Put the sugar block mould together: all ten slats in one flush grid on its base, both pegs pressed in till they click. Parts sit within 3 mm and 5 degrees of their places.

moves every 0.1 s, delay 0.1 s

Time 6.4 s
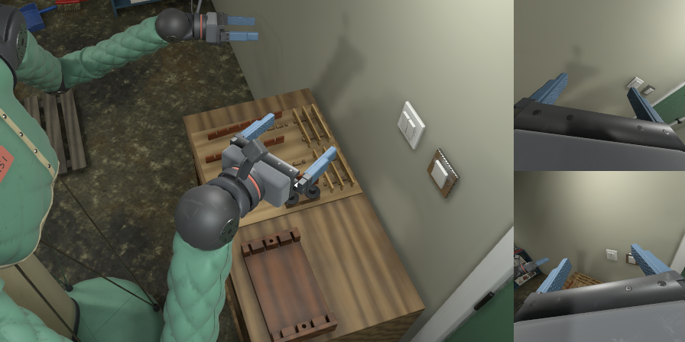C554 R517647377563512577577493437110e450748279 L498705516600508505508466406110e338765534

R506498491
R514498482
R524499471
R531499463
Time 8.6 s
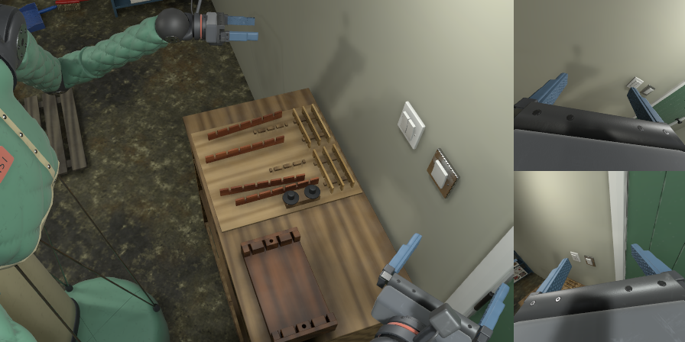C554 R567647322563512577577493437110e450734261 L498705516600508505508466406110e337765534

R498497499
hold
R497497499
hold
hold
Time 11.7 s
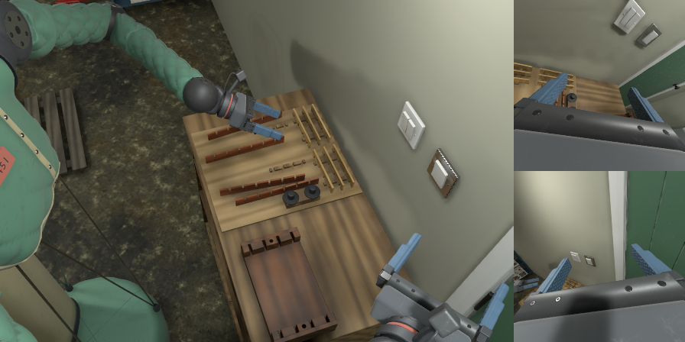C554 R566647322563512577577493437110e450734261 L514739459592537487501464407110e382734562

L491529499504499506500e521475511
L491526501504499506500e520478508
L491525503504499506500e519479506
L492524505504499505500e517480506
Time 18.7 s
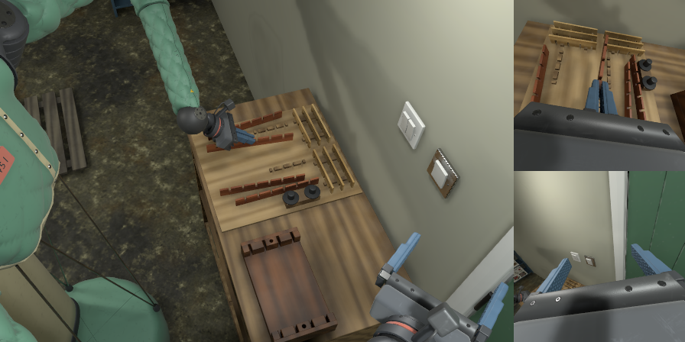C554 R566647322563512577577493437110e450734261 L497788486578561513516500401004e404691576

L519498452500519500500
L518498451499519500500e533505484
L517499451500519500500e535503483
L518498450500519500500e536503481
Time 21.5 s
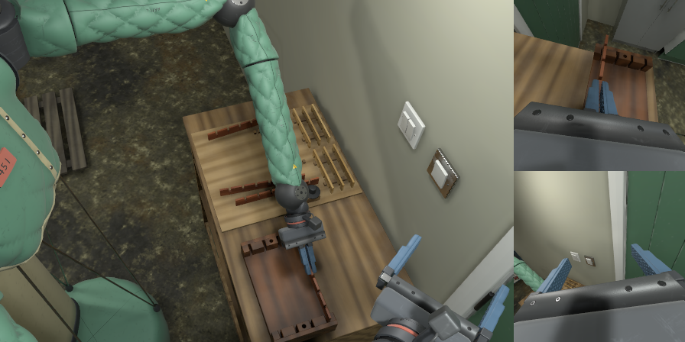C554 R566647321563512577577493437110e450734260 L535796382524563427405500469004e480679511

L499499503
hold
L498498502
hold
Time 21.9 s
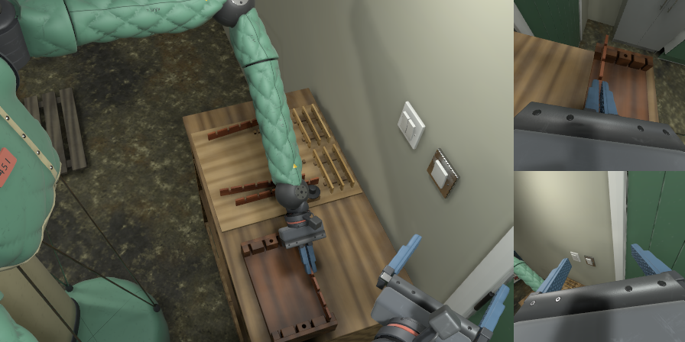C554 R566647321563512577577493437110e450734260 L535796383524563426405500469004e479679511

hold
L499500501
L498501502
L498503502
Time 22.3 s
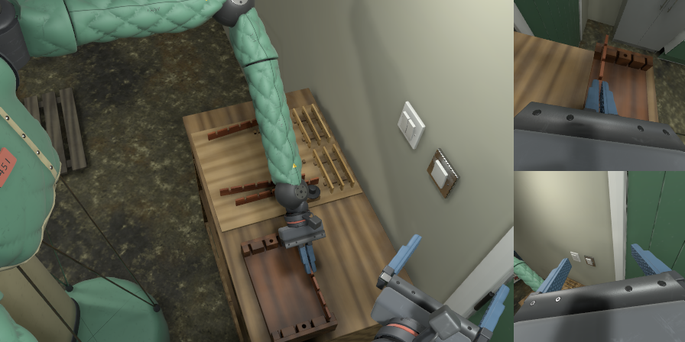C554 R566647321563512577577493437110e450734260 L535796383524563427405500469004e479679511

L499504502
L499504500
L499504499
L499505499
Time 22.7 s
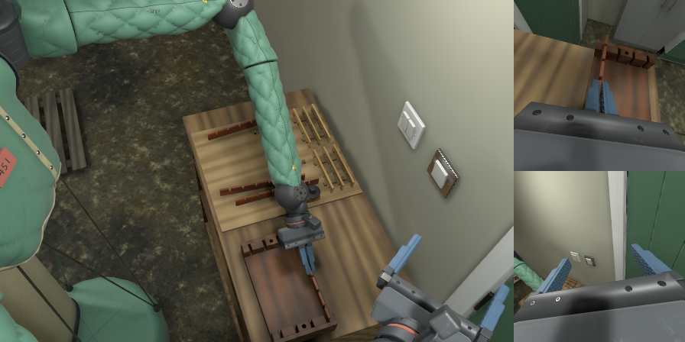C554 R566647321563512577577493437110e450734260 L535798383524563426405500469004e479681511

L499507500
L499509501499500500500
L498511502498500499500
L498510503497500499500
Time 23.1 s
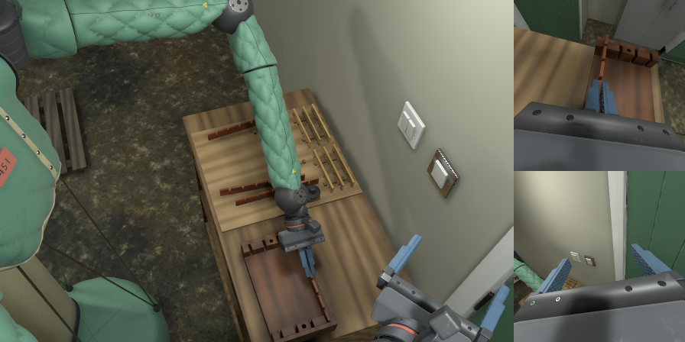C554 R566647321563512577577493437110e450734260 L535802383524563426405500469004e478685511

L498509503
L499505501
L499502501
hold
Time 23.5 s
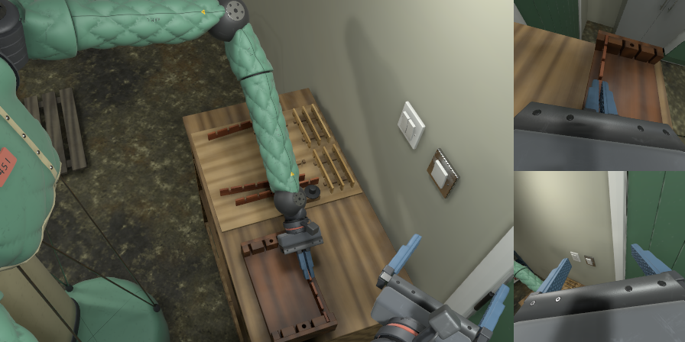C554 R566647321563512577577493437110e450734260 L535806383525561425405500469004e476692513

hold
L498499501
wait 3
L499499501500500500516
hold
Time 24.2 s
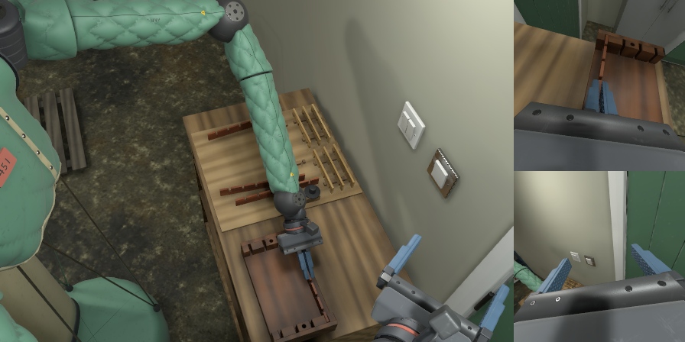C554 R566647321563512577577493437110e450734260 L535807384525561425405500469004e476693513

hold
hold
L499493500
L498483501
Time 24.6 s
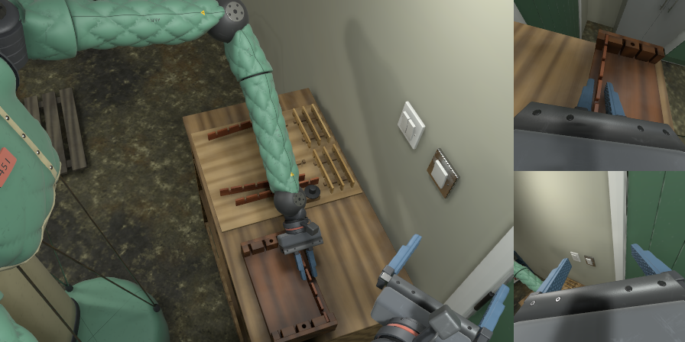C554 R566647321563512577577493437110e450734260 L535807384525561425405500469020e476693513

L497473507500496500505
L494468517500491500500
L490475527500486500500
L488487533500483500500
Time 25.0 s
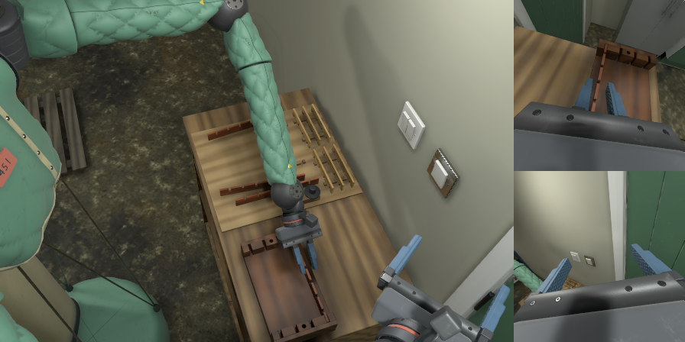C554 R566647321563512577578493437110e450734260 L534797387529561426407500463025e474686518

L486497535500481500500e467530535
L487500536499481499500e463536533
L487501537499480499500e463533530
L488500536500481500500e466528524
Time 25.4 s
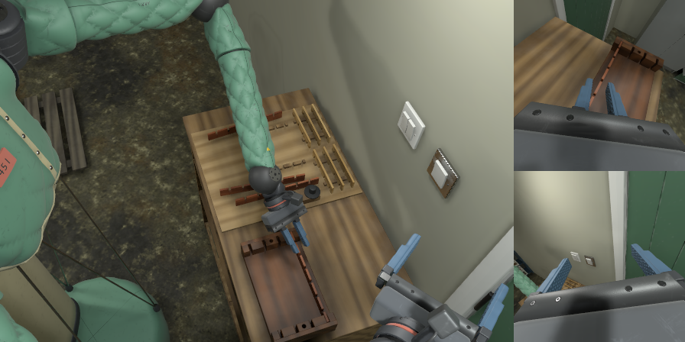C554 R566647321563512577577493437110e450734260 L529795401548561437421500439025e460695535

R499499500 L487501536500481500500e468525521
L486500537500481499500e469521519
L486500537500481499500
L486500536500481500500
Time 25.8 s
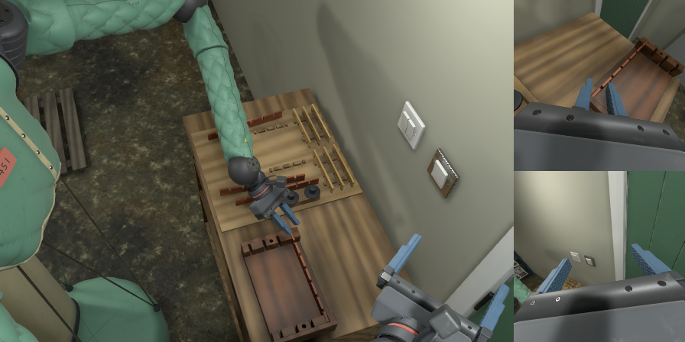C554 R566647321563512577577493437110e450734260 L524795417564561453441500419025e445705547

L485501537500480500500
L486499536500480499500
L485500537500481499500
L484500537500481500500
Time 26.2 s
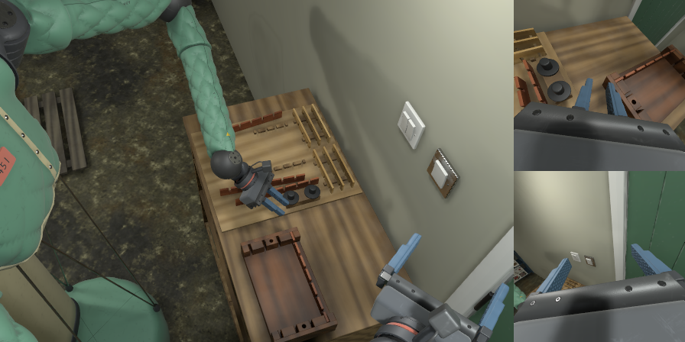C554 R566647322563512577577493437110e450734261 L518795435576561476470500405025e430711555

L485500536500481500500
L485500536500481500500
L485500537500481499500
L483500537501480500500e490503504
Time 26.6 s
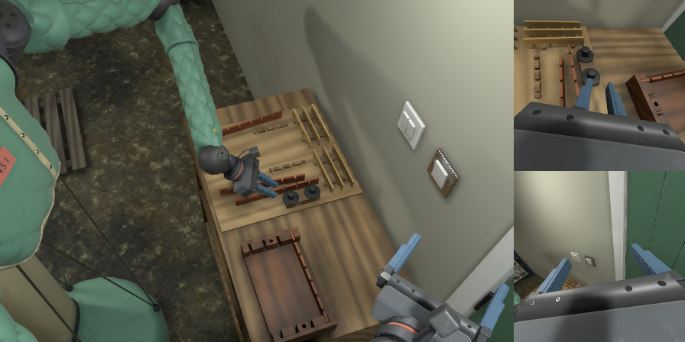C554 R566647322563512577577493437110e450734261 L513796449579561495494500400025e424712558

L485505533501482500500e494504501
L488515525500486500500
L493520515500492500500
L496517506
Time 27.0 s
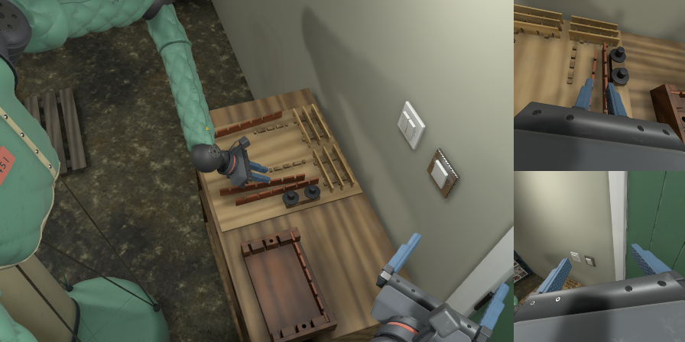C554 R566647322563512577577493437110e450734261 L507799463578561515519500402025e419714560

L498510501
L499503500
hold
hold
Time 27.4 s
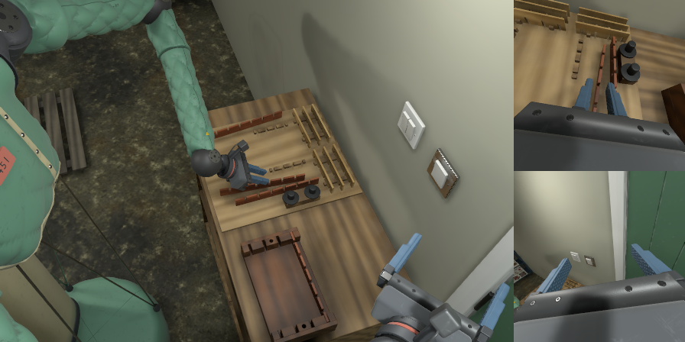C554 R566647322563512577577493437110e450734261 L506804465578561518522500402025e418716560

hold
L499499499
L499499498
hold
hold
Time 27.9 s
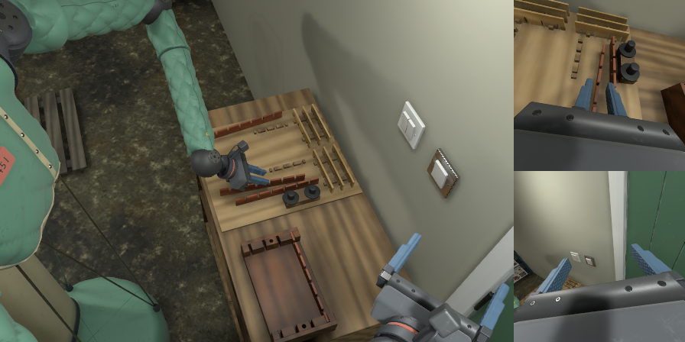C554 R566647322563512577577493437110e450734261 L506804464578561517522500402025e418717559

hold
L499506500500499499500
L499513500
L499515500
L500511500
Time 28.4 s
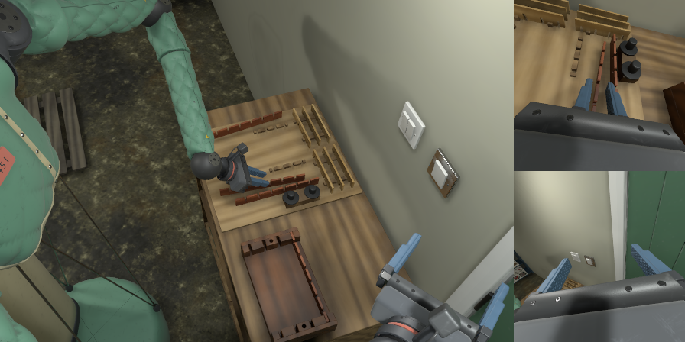C554 R566647322563512577577493437110e450734261 L506808464578560518523500403025e418719558

L499506500
hold
hold
L499498500500500500475
